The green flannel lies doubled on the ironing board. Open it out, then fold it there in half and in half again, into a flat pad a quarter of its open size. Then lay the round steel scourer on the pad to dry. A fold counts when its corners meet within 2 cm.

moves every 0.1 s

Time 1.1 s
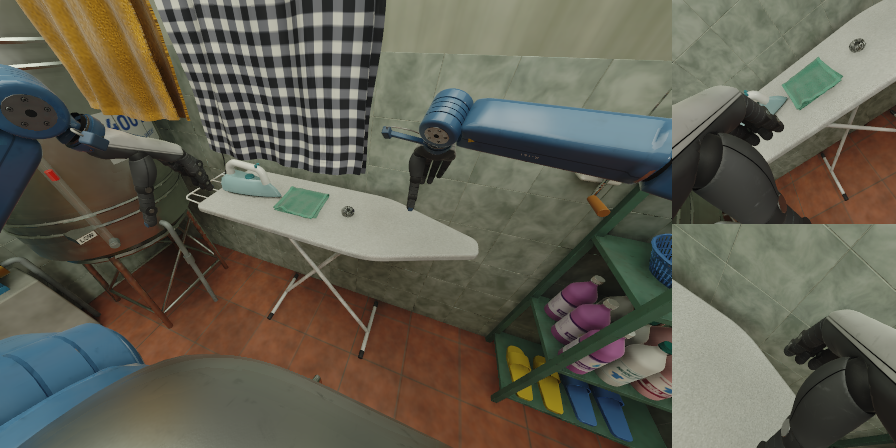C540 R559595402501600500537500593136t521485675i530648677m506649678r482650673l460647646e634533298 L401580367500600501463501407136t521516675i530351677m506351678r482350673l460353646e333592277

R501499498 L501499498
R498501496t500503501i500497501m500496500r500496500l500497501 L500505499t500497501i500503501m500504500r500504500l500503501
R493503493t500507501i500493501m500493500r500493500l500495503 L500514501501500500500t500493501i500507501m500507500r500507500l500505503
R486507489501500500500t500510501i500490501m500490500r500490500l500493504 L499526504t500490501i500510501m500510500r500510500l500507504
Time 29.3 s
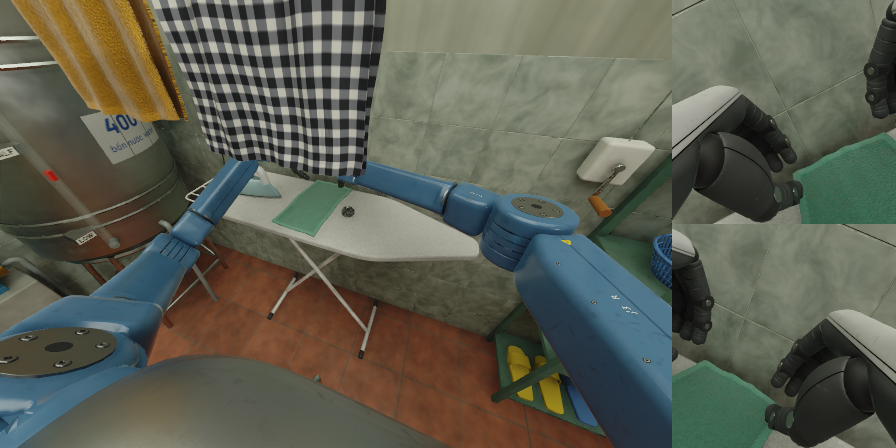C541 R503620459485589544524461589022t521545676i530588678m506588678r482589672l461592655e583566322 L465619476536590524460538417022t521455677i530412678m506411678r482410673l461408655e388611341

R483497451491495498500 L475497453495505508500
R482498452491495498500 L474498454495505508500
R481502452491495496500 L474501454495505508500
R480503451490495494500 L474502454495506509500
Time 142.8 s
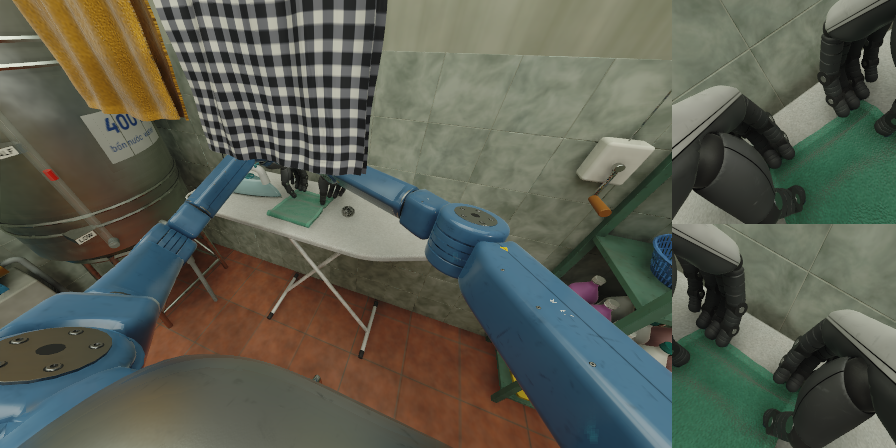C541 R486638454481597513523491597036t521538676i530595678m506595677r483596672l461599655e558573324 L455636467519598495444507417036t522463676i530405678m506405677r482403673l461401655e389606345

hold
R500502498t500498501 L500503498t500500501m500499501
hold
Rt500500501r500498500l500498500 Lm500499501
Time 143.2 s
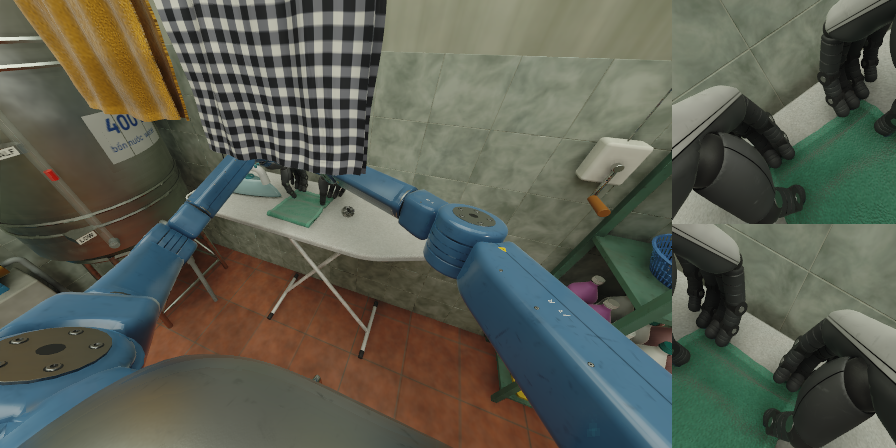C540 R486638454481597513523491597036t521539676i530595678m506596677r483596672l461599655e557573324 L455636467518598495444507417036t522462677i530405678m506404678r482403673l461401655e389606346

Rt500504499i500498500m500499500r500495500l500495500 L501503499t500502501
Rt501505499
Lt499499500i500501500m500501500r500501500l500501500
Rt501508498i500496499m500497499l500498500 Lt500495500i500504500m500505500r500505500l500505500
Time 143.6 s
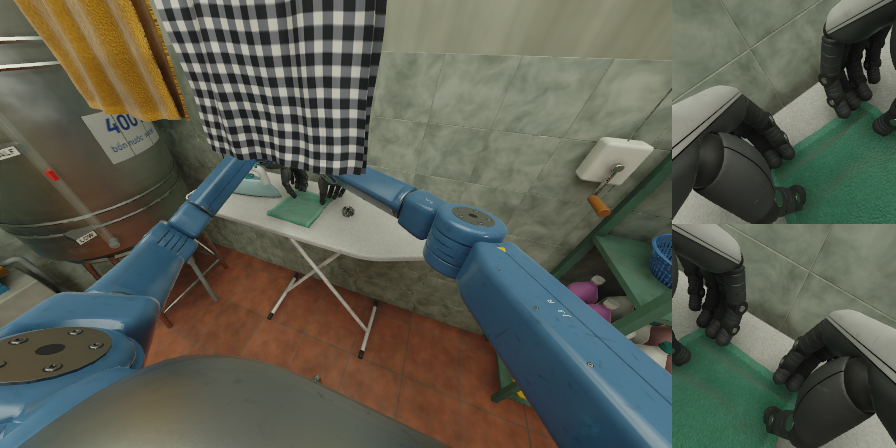C540 R485638454481597513523492597032t522542676i530594678m506595677r483592672l461595655e557573324 L455636467518598495444506417035t522462677i530405678m506405678r482404673l461401655e390606346

Rt501511497i499494498m500496499r500499500
Rt501510498 Lt500494500i500504500m500505500r500505500l500505500
Ri500497500r500499500 Lt499499499i500504500m500505500r500505500l500505500
Rt500503500m500497500r500498500l500499500 Li500504500m500505500r500505500l500505500
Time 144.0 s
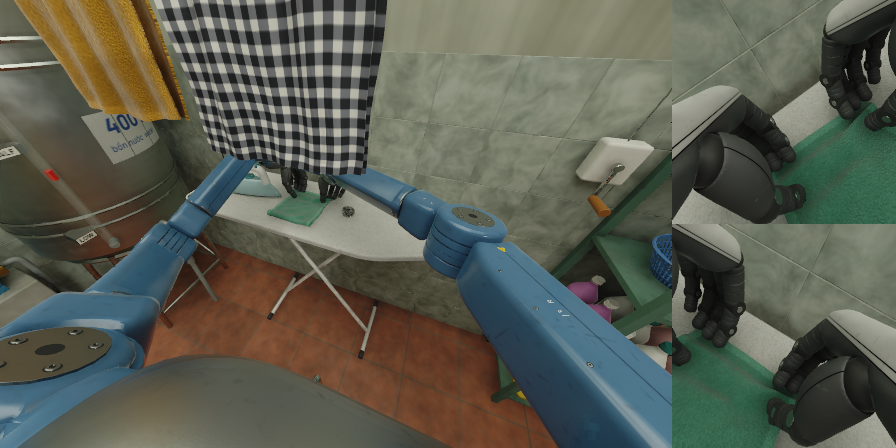C540 R486638454481597513523491597017t523552673i529588676m506593677r483591672l461593655e557573324 L455636467518598495444506417029t522461677i530410678m506410678r482410673l461408655e390606346

Rt500503500i500498500m500497500l500498500 Li500505500m500506500r500505500l500505500
Ri500497500m500496500r500497500l500497500 Li500505500m500506500r500505500l500505500
Rt500503500m500496500 Li500505500m500502500r500505500l500505500
Rt499503500i500498500m500495500r500497500l500498500 Lt500499500i500505500m500500499r500505500l500505500
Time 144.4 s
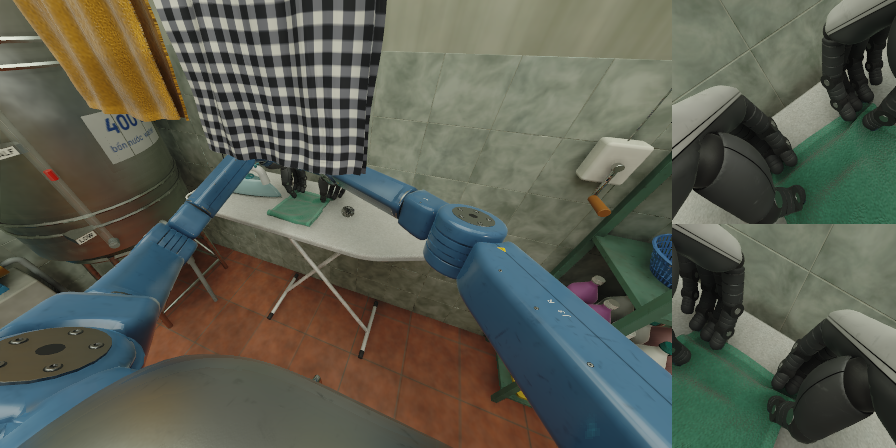C540 R485638454481597514523491597012t523555673i530585676m506591677r483588672l461590655e557573324 L455636467518598496444507417026t522462677i530416678m506414678r482416673l461415655e390606346

Rt499503499i500498499r500497500l500498500 Li500505500r500505500l500505500
Rt500503499i500497499m500495499r500497500l500497500 Li500505500r500505500l500505500
R501501497t500503499i500497500m500495499r500497500 Li500505500r500506500l500505500
Li500505500r500506500l500505500
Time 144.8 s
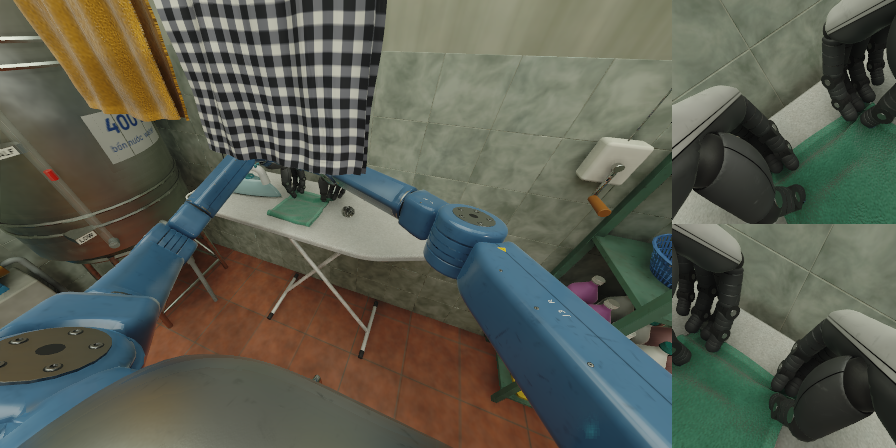C540 R486638454481597514523491597005t523558673i530582676m506587677r483585673l460587655e557573324 L455636467518598495444507417022t522461677i530422678m506413678r482423673l461421655e390606346

Rl500499500 Li500505500m500499500r500506500l500505500
Rt500502500i500498500m500497500r500498500l500498500 Li500506500r500506500l500505500
Li500506499l500504500
Rt500502500m500497500r500498500 Lt500494500i500502499m500500501r500498499l500497500
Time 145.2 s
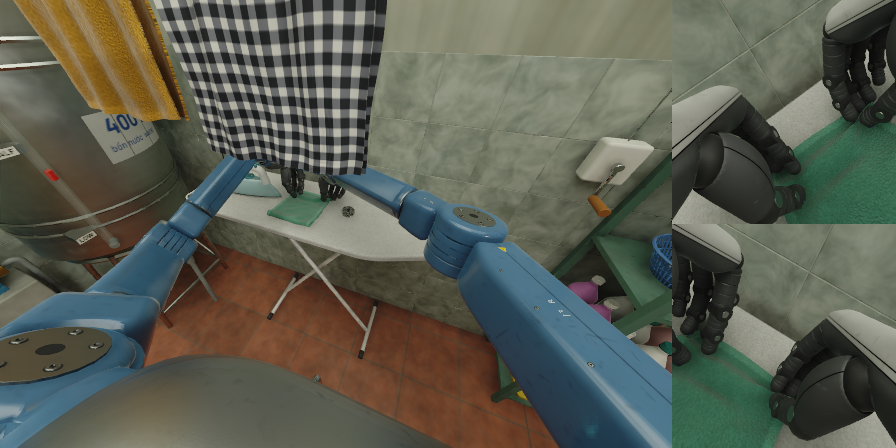C540 R486638454481597514523491597003t523559673i530581676m506586677r483584673l460586655e558573324 L455636467518598495444506417019t522461677i530428678m506413677r482428673l461426655e390606346

Rt500503499i500497499m500496499r500497500l501498500 Lt500487498i499503498m500502500
Lt501482496i499504498m500504499
Lt501482496i499506498m500505499r500500501l499500500
Rl500499500 Li500506498m500505499r500501500
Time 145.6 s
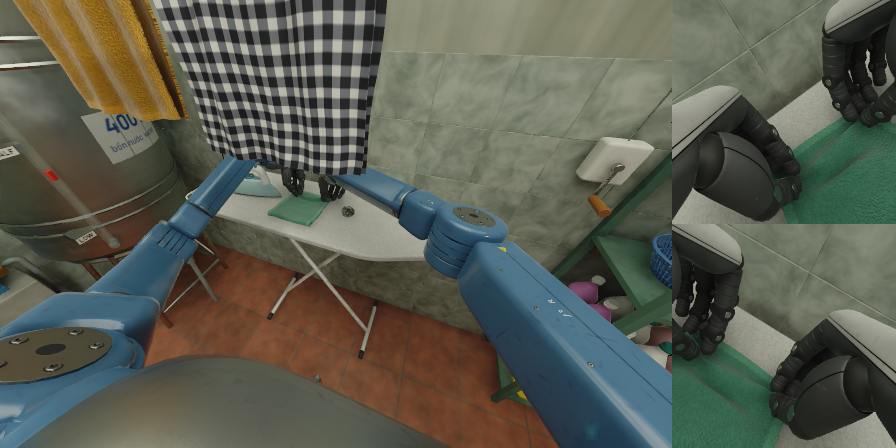C541 R486638454481597514523491597002t523559673i530581676m506583676r483582673l461584655e557573324 L455636467519598496444507417006t522449675i529429677m506415677r482426673l461422655e390606345

Ll500502500
Lt501491497i500509497m500504499r500502500l500502500
Lt501491497i499509497m500504499l500502500
hold
Lt501491498l500501500
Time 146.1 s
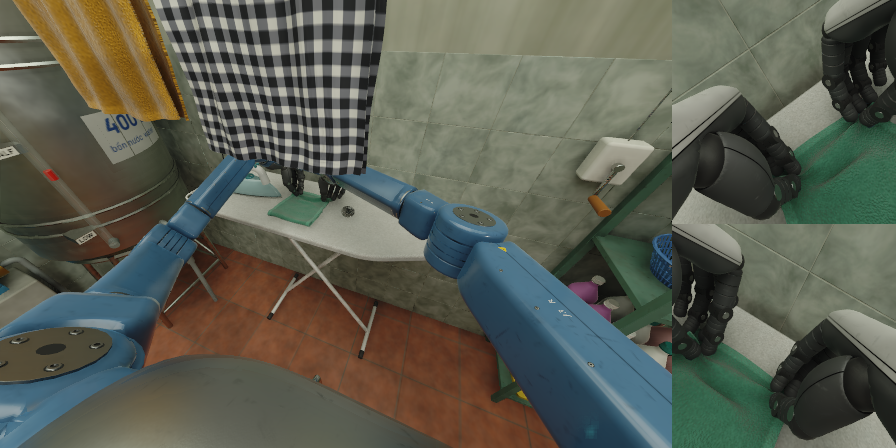C541 R486638454481597514522491597001t523560673i530581676m506583676r483582673l461583655e557573324 L455636467519598496444507417002t522448675i530430678m506418676r482428673l461425655e389606345

Lm500503500l500501500
Li499509497r500501500
Lt501490497m500504500r500502500l500501500
Ll500502500
Lt501489497m500504499
R501500498 L500502498
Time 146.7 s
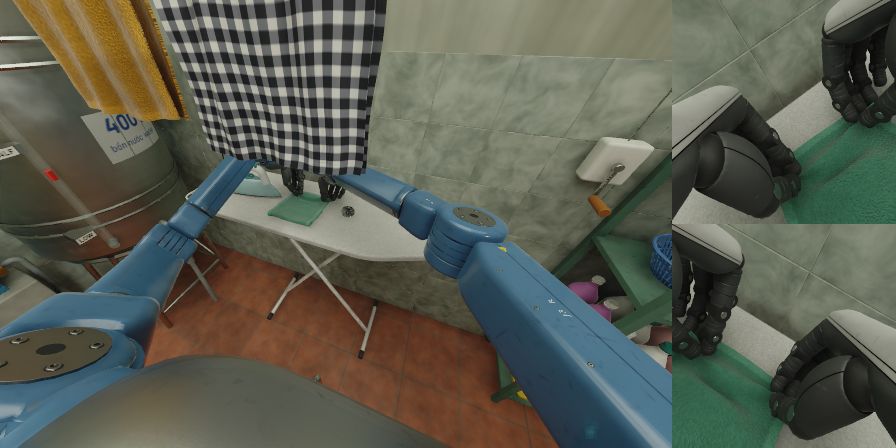C541 R486638454481597514523491597001t523560673i530581676m506583676r483582673l461583655e557573324 L455636467519598496444507417001t522447675i530431678m506419677r482429673l461427655e389606345

L500501498
R501498497 L500500498
R501492497501500500500 L500494499501500499500m500503500
R502486499503500500500t500501500i500498500m500499500 L500487500502500498500
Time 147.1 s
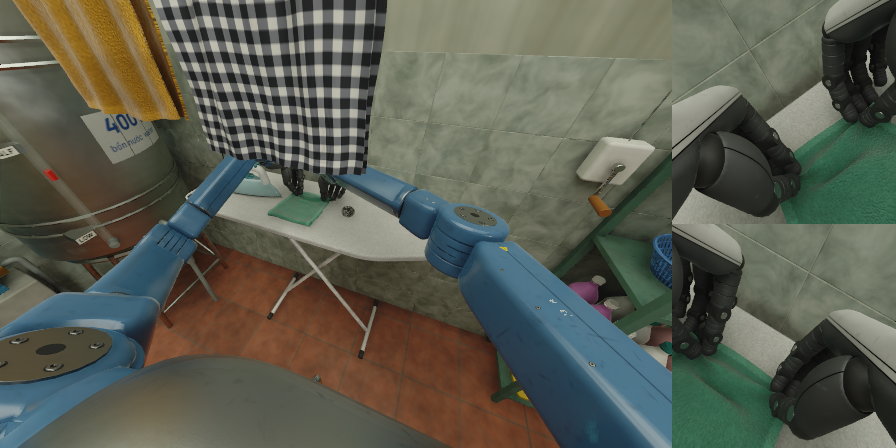C541 R486637454481597514523490597001t523560673i530581676m506582676r483581673l461583655e558573324 L455635467519598496444508417000t521446675i530431678m506421677r482429673l461428655e389606345

R503482503505500499500t499497502i500500501m500501501 L502483503504499497500t501490497
R505483507506500499500t499495502i500501501r500499500 L505484507506499496500m500501499
R508489513507500499500t500497501m500500501l500499500 L507489513506500496500
R510495517508500498500t500501500i500499500m500499500r500498500l500498500 L508494518506500496500
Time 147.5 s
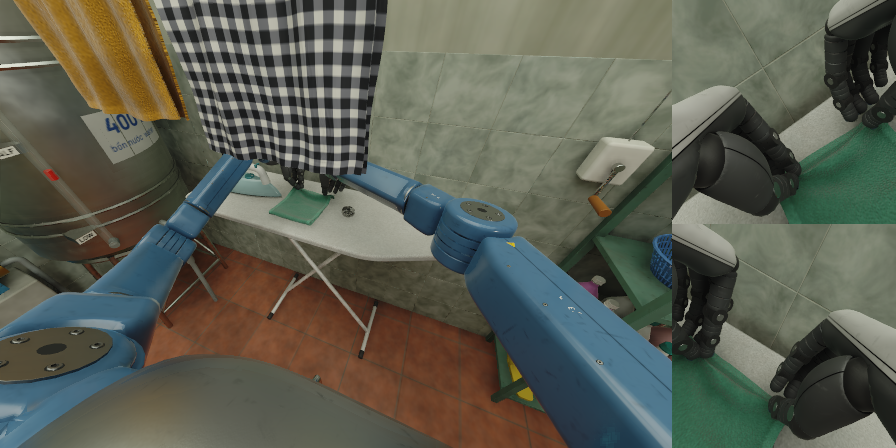C540 R488631458483596522522482596006t522556675i530581677m506583677r483580673l461583655e560570324 L457630471524597503445517418000t520444675i530432677m506423676r482430673l461428655e390606346

R510497517508500498500t500503499i500498499m500498499 L509496518506500496500
R508497514507500499500t499495502i500501501m499500501 L507496514506500496500
R505497507505501500500t499497502i500499501m499497501r500496500l500496500 L505497507
Rt500498502i500498501r500495500l500495500
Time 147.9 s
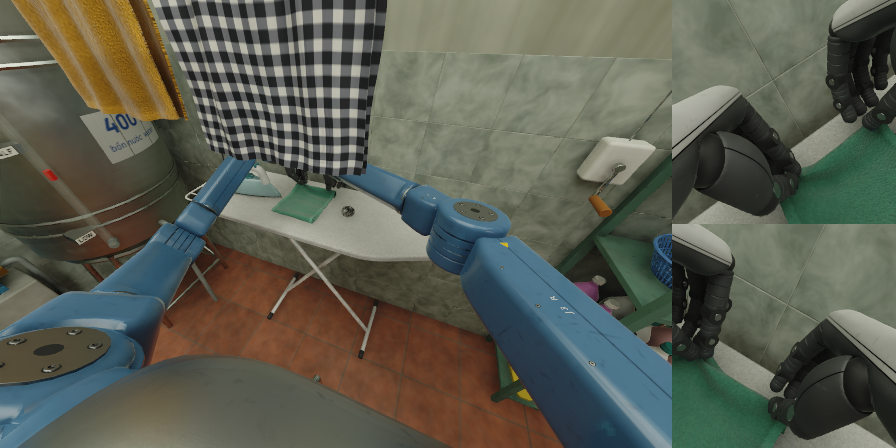C541 R491630465485594531522473594007t521553676i530582678m505582678r483578673l461581655e558571324 L460629478529595510446524420000t520444675i530432677m506423676r482430673l461428655e394607347

R500498497501500500500t500503501i500495500m500495500r500495500l500495500
Rt500504500i500495500m500495500r500495500l500495500 L500498498501500500500
Rt500505500i500495500m500495500r500496500l500496500
Rt500504499i500497499m500499499r500501500l500501500
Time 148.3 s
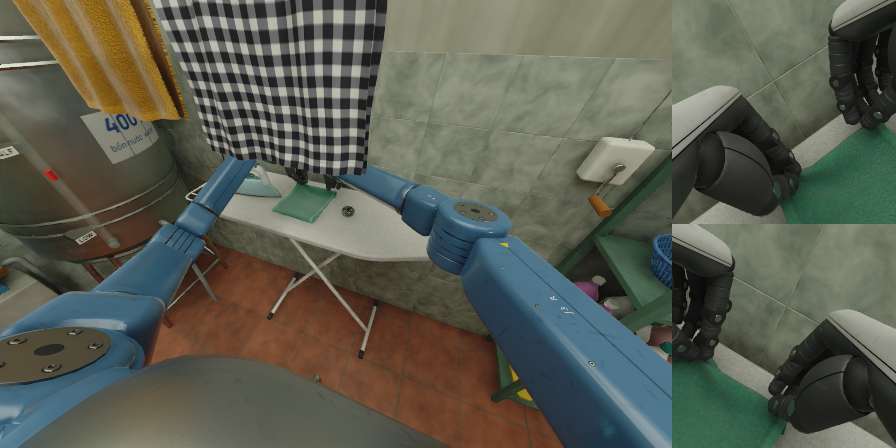C541 R491630465485594531522472594000t521557677i530576678m505576678r483572673l461575655e558571324 L460629478529595510446525420000t520444675i530432677m506423676r482430673l461428655e394607347

Rt501510497i500495498m501498499
R501498497t502515495i499492497m501496498
Rt501508497i499495498m500497499 L501497498
R502497498t500501499i500497499m500500501 L502496497
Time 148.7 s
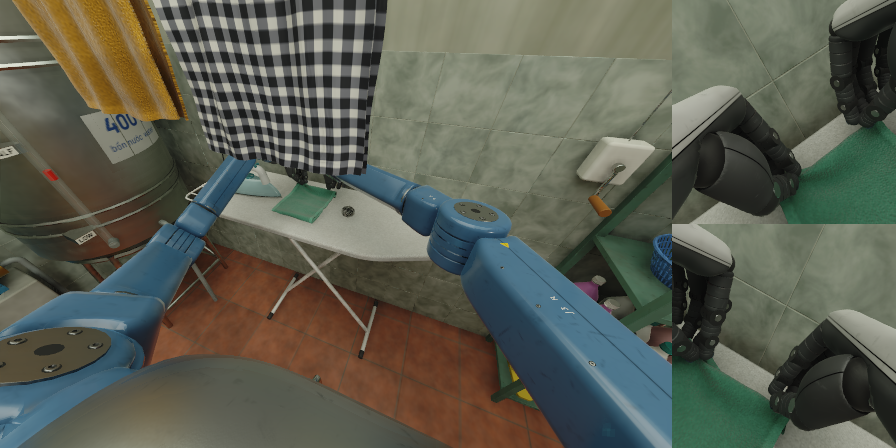C541 R491630465485594531522472594000t521561676i530575678m506573677r483574673l461576655e558571324 L460629478529595510446525420000t520444675i530432677m506423676r482430673l461428655e394607347

R502497499t501501500i500497499m500501501 L502495497501500500500
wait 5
Rt500502499i500498499
R501498497
hold
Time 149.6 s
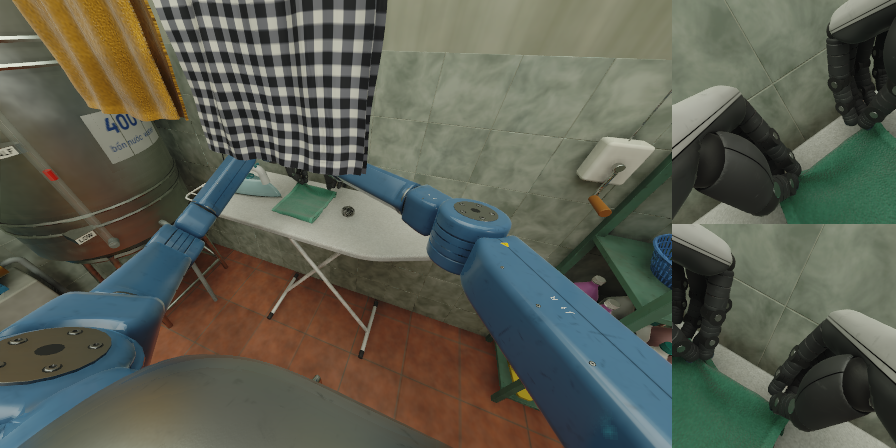C541 R491630466485594531522472594000t521560676i530575678m506574678r483574673l461577655e558571324 L460628478529595511446526420000t520444675i530432677m506423676r482430673l461428655e394608347

L501498498
Ri499497500
Rt501502500 L501498499
hold
R502499497499500501500t501502500i500498499m500501500r500501500l500501500
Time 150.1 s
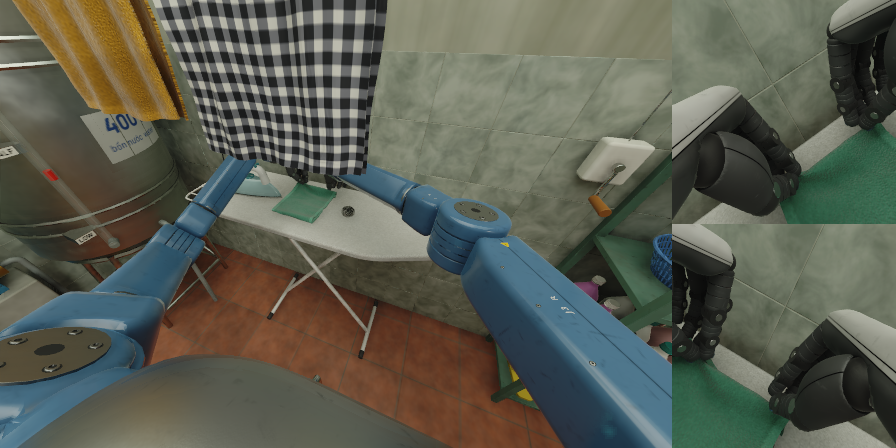C541 R491630466485594531522472594000t521559676i529575679m506574678r483574673l461577655e558571324 L460628478529595511446526420000t520444675i530432677m506423676r482430673l461428655e394607347

R502499498497500503500t501495500i501507501m500507500r499507500l500507500
R503499499496499505500t501485500i500513501m500514500r500509499l500511500e485499501
R503499499495499505500t501482500i500517500m500517500r500517500l501513500
R504499500496499504500t500485500r500514500l500510500
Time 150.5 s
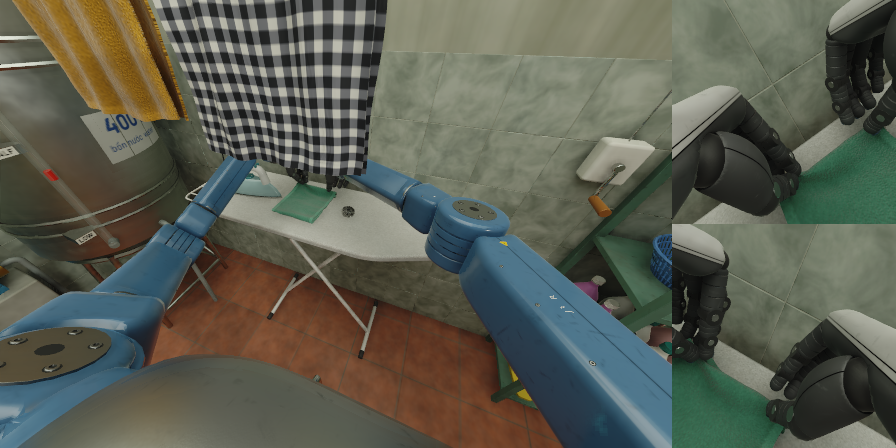C541 R491631466480594526522478595012t522551677i530584679m506584678r482581672l461585655e557570324 L461628478529595511446526420000t520444675i530432677m506423676r482430673l461428655e394607347

R502500499i500507499l500510500
R501501498499500501500m500502500r500504500
R500501497
R501502497
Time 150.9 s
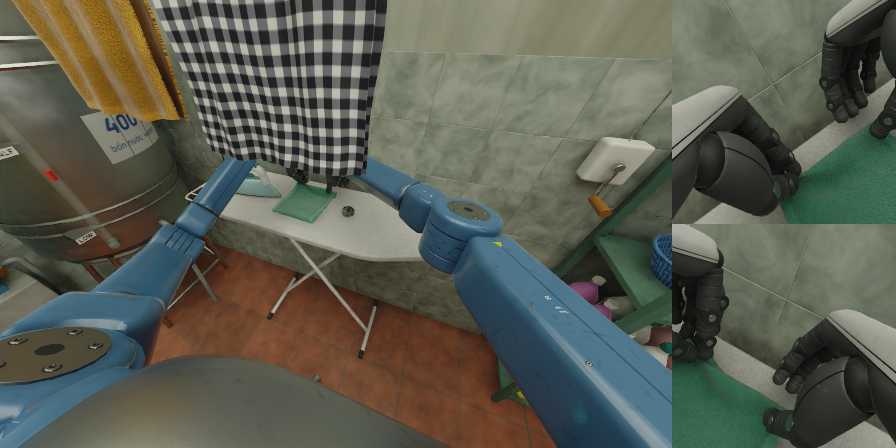C541 R492631466477595522522483596032t522540676i530593678m506593678r482594673l461596655e554570324 L460628478529595511446526420000t520444675i530432677m506423676r482430673l461428655e394607347

R501504496
R501507496
R501509497
R501508497
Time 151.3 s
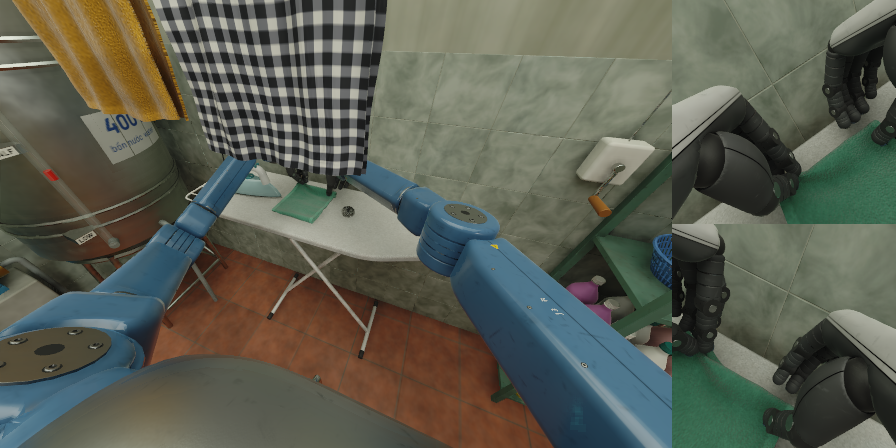C541 R492635466477595523522483596033t522540676i530593678m506593678r482594673l461597655e553572324 L460628478529595511446526420000t520444675i530432677m506423676r482430673l461428655e394608347

R501505496
R502503496
hold
hold
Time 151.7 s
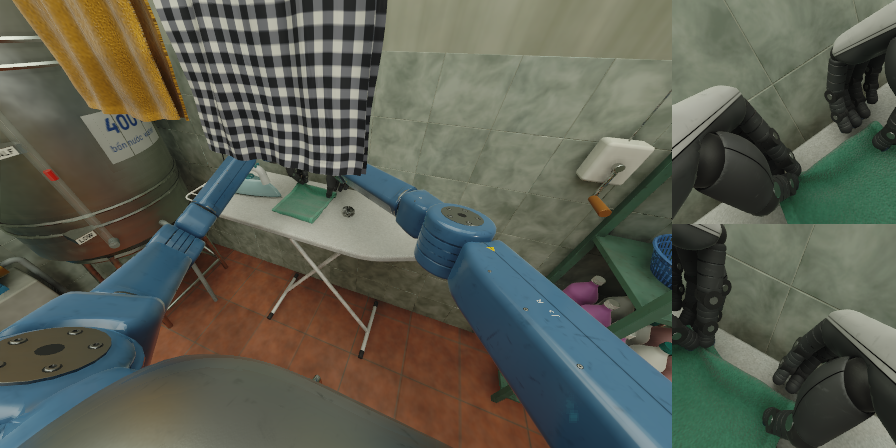C541 R492637466477595523522483596032t522540676i530593678m506593678r482594673l461597655e552573323 L460628478529595511446526420000t520444675i530432677m506423676r482430673l461428655e394608347

hold
Rt498500500
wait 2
R501499496t499502500i500497500m500498500r500497500l500497500
R501500495t499504500i500494500m500495500r500495500l500495500
R501500495l500495500
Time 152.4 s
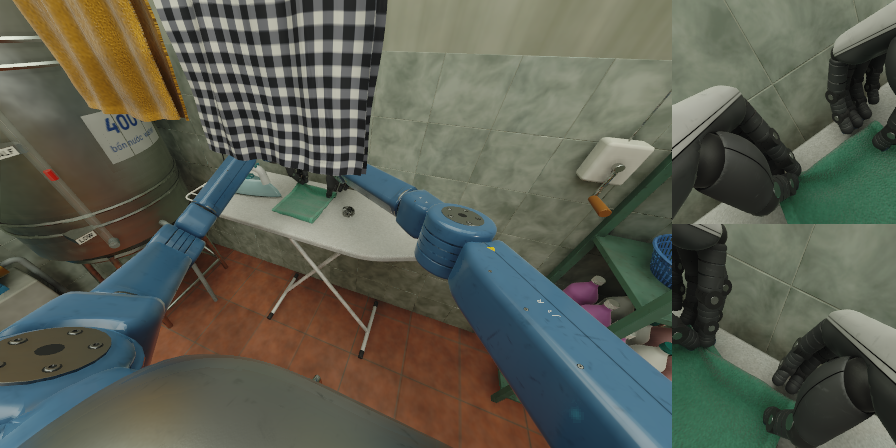C541 R492637466477595522522483596028t522542676i530591678m506591678r482592673l461594655e553573323 L461628478529595511446526420000t520444675i530432677m506423676r482430673l461428655e394608347

R501500495t499504500i500494500m500495500r500495500l500495500
R500500495i500494500m500495500r500495500l500495500
Rt499504500i500494500m500495500r500495500l500495500
R501500496t499504500i500494500m500495500r500495500l500495500
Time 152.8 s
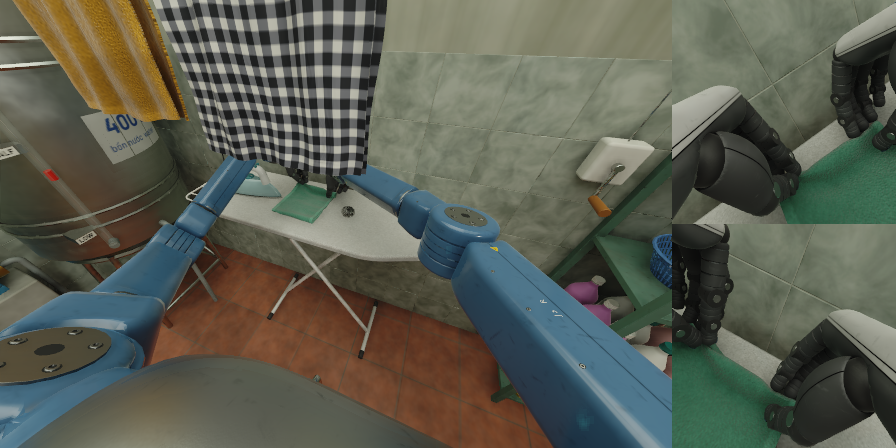C541 R491637465477595523522483596019t522545676i530584678m506585678r482586673l461589655e554573324 L461628478529595511446526420000t520444675i530432677m506423676r482430673l461428655e394608347

R501500495t500504500i500494500m500495500r500495500l500495500
R500500495t500505500i500494500m500495500r500495500l500494500
R500500496t499505500i500493499m500495500r500495500l500494500
R500500496t499505500i500493499m500495500r500495500l501494500
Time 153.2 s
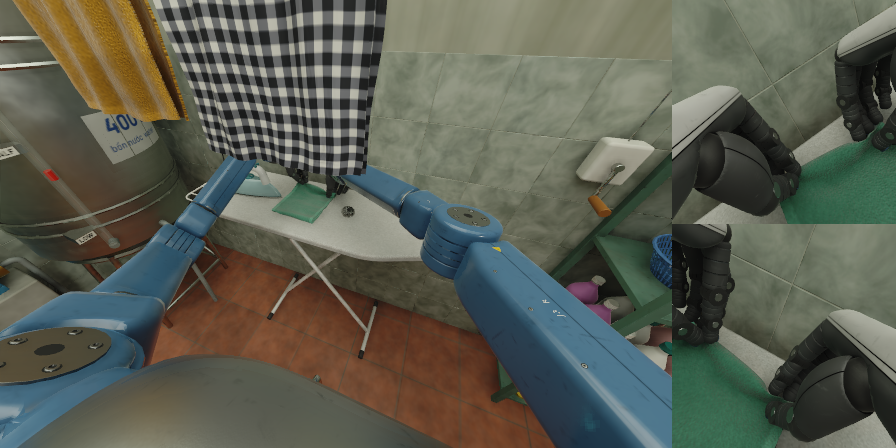C541 R491638465477595523522483596009t522549677i530577679m506580678r482580673l460582655e555573324 L460628478529595511446526420000t520444675i530432677m506423676r482430673l461428655e394608347

R500500496t499506500i500494500m500495500r500495500l501494500
Rt500506500i500495500m500495500r500495500l500494500
Rt500502499m500494499r500495500
R501500497t500505499i500496499m500497500r500495500
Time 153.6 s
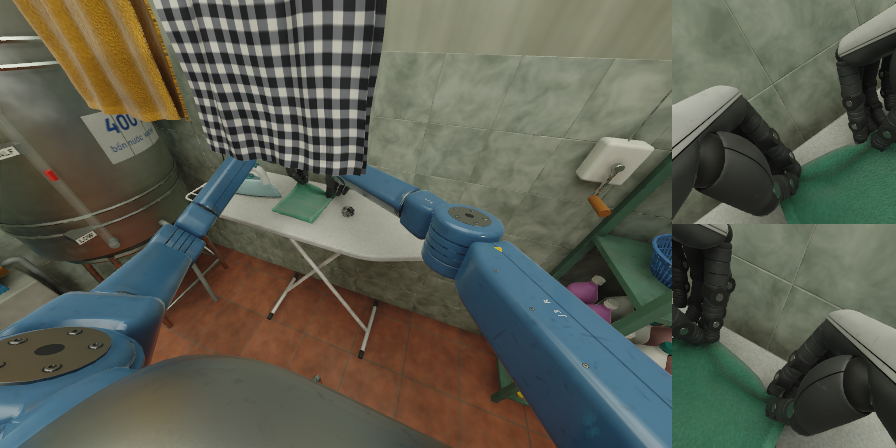C541 R491637464477595523522483596002t522551678i530573679m506574679r482573673l460574655e556573324 L460628478529595511446526420000t520444675i530432677m506423676r482430673l461428655e394608347

R500499497t500511497i499493498m500498499
R500493496501500499500t501518495i499491497m500497498
R500485496501501498500t501522493i498489496m500496497
R500480496501501497500
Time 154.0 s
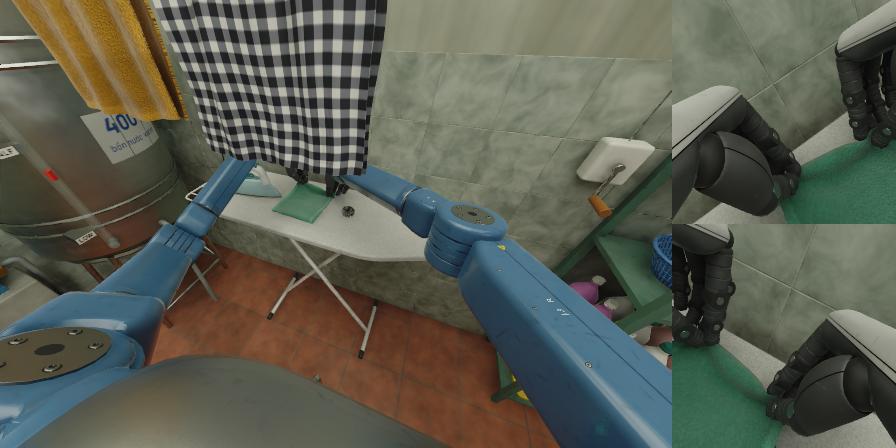C541 R491635464478595524523481596000t522552678i530573679m506573678r482570673l460573655e557572324 L460628478529595511446526420000t520444675i530432677m506423676r482430673l461428655e394607347

R499481496501500497500
R500488496
Rt501518495
Rt501513496i500492497m500498499
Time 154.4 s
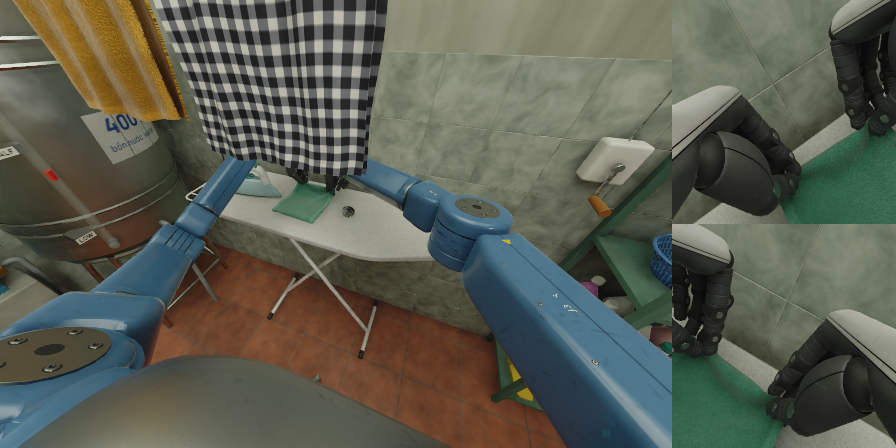C541 R491630464481595525522480595000t521552677i529573679m505573678r482570673l460573655e558569324 L461628478529595511446526420000t520444675i530432677m506423676r482430673l461428655e394608347

Rt501511497
hold
Rt500511497
R500497497 L500497497
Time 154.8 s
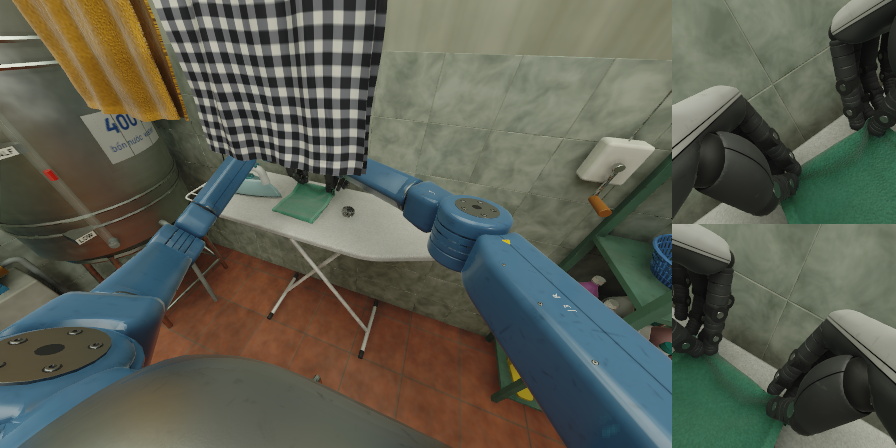C541 R491630464481595524522480595000t522552677i530574679m505574678r482570673l460573655e558569324 L461628478529595511446526420000t520444675i530432677m506423676r482430673l461428655e394608347

R499490494501500499500e494495501 L499490495
R498481490502500499500e503490502 L497481491501500499500
R497468486503500499500t500512497 L495469487503500498500
R496460483504500498500t500513496i499490497 L493461482503500498500
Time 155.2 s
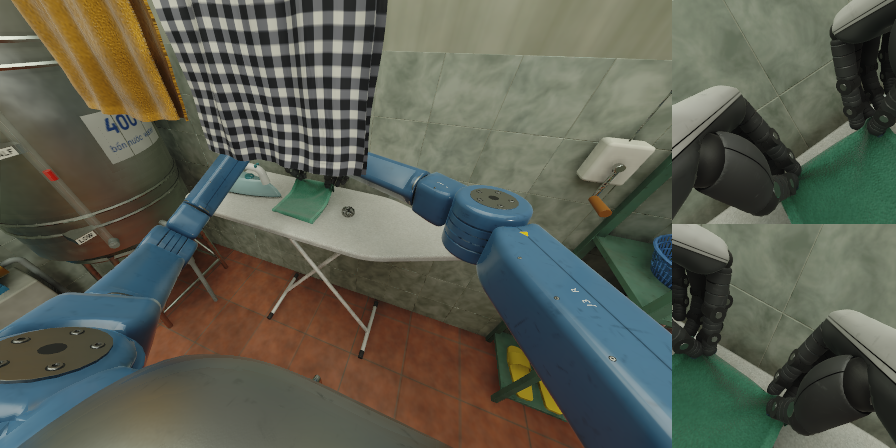C541 R489621460483594528522476594000t522553678i530574679m505574678r482570673l460573655e564564324 L459619474531594514447529421000t520444675i530432677m506423676r482430673l461428655e390607345

R493456480504500498500t501515496m501497499 L492457480503500498500
R493456480504500498500t501516495i499489496m501496498 L492456480503500498500
R493456480503500498500t501518494i498488496 L492457480503500497500
R493456480503500498500t501520494i498487496m500495498 L492457479503501497500
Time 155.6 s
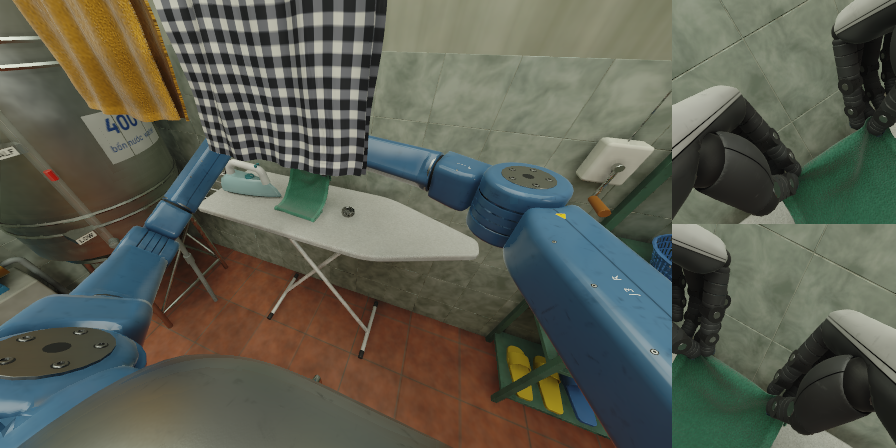C541 R486603453486593535522469592000t522553678i530574679m506574678r482570673l460573655e572554325 L455601466533592519448535422000t520444675i530432677m506423676r482430673l461428655e381604341

R492456479503499499500t501519494 L491457478503501497500
R492456478503499499500 L491456478504500496500
R493457478503500499500 L492457478504500496500
R493457479503500499500m501495498e501483498 L492458478504501497500
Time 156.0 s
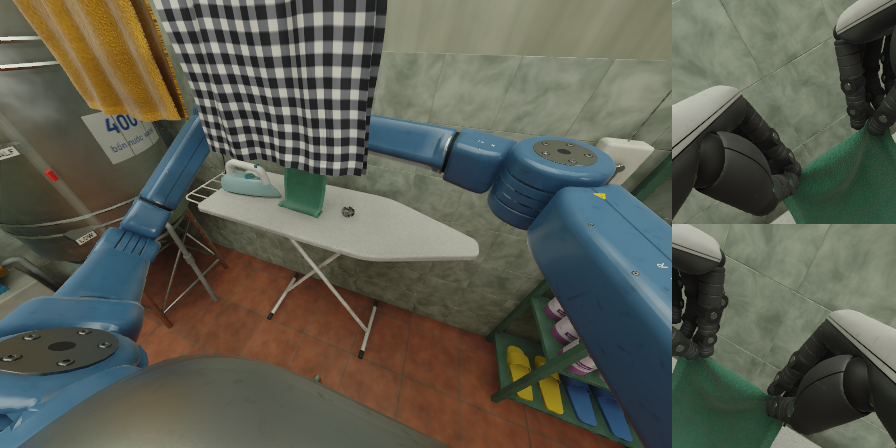C541 R483585444487590541522463590000t522553678i530573679m505573678r482570673l460573655e577543324 L452583457538589525450543425000t520444675i530432677m506423676r482430673l461428655e373601337

R493458481502500499500 L493458481503501497500
R494459484502500499500 L494460484503500497500
R496461487t501520494 L495462487502501498500
R497463490501499500500 L496463489502501498500
